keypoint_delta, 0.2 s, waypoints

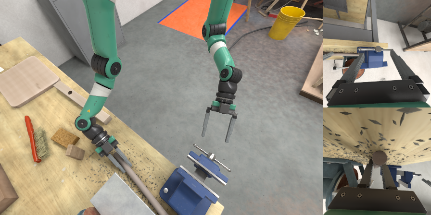R -181 629 97, 59 55 -60, 71 0 70, 22. L 183 559 196, -23 59 -78, 96 0 -28, 80. Base. Camera 1523, -5 86 52, 100 5 0

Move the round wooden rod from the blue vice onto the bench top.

R500500500484500485516500515 L500500500 B500500500
